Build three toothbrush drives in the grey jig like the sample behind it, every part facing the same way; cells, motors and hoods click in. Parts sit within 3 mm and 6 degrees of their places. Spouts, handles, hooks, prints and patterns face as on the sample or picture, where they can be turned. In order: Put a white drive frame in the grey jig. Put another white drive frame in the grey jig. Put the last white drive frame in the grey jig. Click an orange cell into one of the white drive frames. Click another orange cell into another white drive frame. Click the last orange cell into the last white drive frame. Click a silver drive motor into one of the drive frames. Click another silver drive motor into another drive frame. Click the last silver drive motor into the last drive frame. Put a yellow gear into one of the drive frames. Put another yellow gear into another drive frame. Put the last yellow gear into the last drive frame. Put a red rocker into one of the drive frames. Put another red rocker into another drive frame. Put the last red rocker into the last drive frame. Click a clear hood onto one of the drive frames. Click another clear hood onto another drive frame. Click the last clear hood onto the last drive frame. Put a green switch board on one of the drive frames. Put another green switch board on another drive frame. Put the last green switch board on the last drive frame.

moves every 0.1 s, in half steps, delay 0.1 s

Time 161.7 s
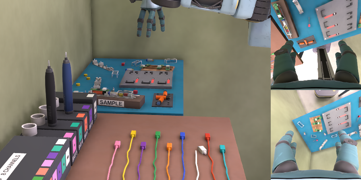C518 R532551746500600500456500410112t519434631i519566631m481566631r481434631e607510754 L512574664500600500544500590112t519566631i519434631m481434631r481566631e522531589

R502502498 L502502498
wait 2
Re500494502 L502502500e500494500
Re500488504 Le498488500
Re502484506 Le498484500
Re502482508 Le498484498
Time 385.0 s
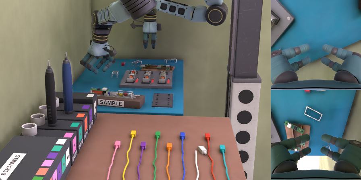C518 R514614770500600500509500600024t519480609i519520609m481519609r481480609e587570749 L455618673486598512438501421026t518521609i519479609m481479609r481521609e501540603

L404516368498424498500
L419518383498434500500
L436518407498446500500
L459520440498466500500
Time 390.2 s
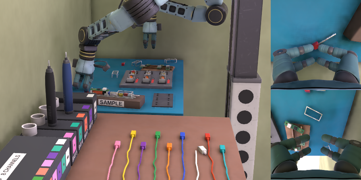C518 R514614770500600500509500600024t519480609i519520609m481519609r481480609e587570749 L446632660483598501490500400009t518512608i519487608m481490607r481510607e502545608

L502502500t500501500i500499500m500499500r500501500
Lt500503500i500496500m500497500r500503500
Lt500506500i500494500m500494500r500506500
Lt500507500i500493500m500491501r500509501
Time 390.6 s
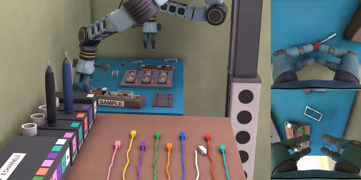C518 R514614770500600500509500600024t519480609i519520609m481519609r481480609e587570749 L446632660483599501490500400011t518514609i519486608m481489607r481511607e502545608

hold
Lm500495501r500506501
Lr500503501
hold
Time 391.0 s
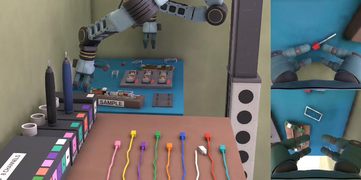C518 R514614770500600500509500600024t519480609i519520609m481519609r481480609e587570749 L446632660483598501490500400025t518520609i519480608m481480608r481520608e502545608

Li500500501m500499501
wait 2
L504492500500506500500t500499500i500501500m500501500r500499500
L508480502500516500500t500497499i500504498m500504498r500496499
L518462505500540500500t500499500i500502499m500502499r500499500
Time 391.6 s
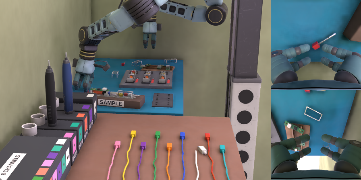C518 R514614770500600500509500600024t519480609i519520609m481519609r481480609e587570749 L447631660483598502489500401024t518520609i519480609m481480609r481520609e502545608

L530452509500568500500t500497499i500505498m500505498r500496498
L544460510502598500500t500499500i500501500m500501500r500499500
L557476512502620500500t500498499i500503499m500503499r500496499
L563490511502632500500t500501501i500498501m500499501r500501501
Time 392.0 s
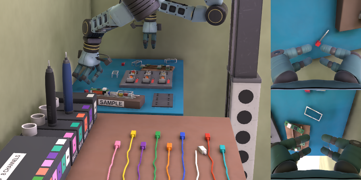C518 R514614770500600500509500600024t519480609i519520609m481519609r481480609e587570749 L453623662486598511439500420018t518517608i519484608m481484607r481516608e503540599

L562498509502638500500t500501501e499474474
L558500506502638500500
L552502502502640500500i500499501m500499501r500501501
L546502498500640500500m500499501
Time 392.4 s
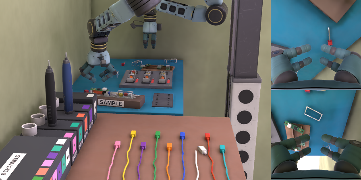C518 R514614770500600500509500600024t519480609i519520609m481519609r481480609e587570749 L463623663496598518402500481020t518518609i519482609m481483608r481517608e503537596

L536502495500640500500
L526502491500640498500
L513500487502640498500
L501500484502640498500
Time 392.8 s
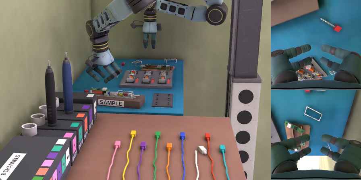C518 R514614769500600500509500600024t519480609i519520609m481519609r481480609e587570749 L469623662511598515421500561020t518518609i519482609m481482609r481518609e501535597

L489500482502640498500
L477500481500640498500
L465500481500640500500
L453500482500640500500
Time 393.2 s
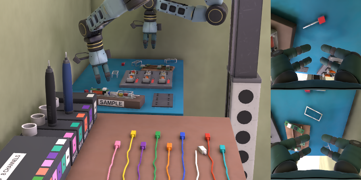C518 R514614769500600500509500600024t519480609i519520609m481519609r481480609e587570749 L467623659520598501494500600020t518518609i519482609m481482609r481518609e497534603

L447502484498636500500
L445502486498622500500
L452502490498602500500
L466508493500570500500
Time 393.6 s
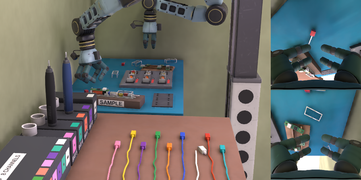C518 R514614770500600500509500600024t519480609i519520609m481519609r481480609e587570749 L458623656515598486567500574020t518518609i519482609m481482609r481518609e493532612

L480514497500542500500
L492518498
L498514500
L502510500500502502500
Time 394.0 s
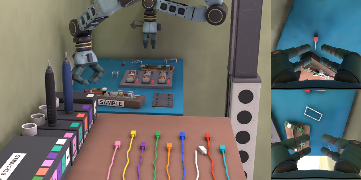C518 R514614770500600500509500600024t519480609i519520609m481519609r481480609e587570749 L454625655512598483583500555020t518518609i519482609m481482609r481518609e493533617

hold
hold
hold
L500510500
L500520500
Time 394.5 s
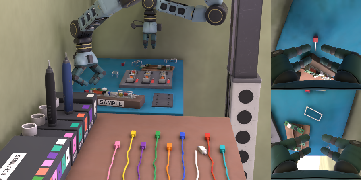C518 R514614770500600500509500600024t519480609i519520609m481519609r481480609e587570749 L454626655511598483584500555020t518518609i519482609m481482609r481518609e493533617

L500532500
L502538500
L502534500500502500500
L502524500
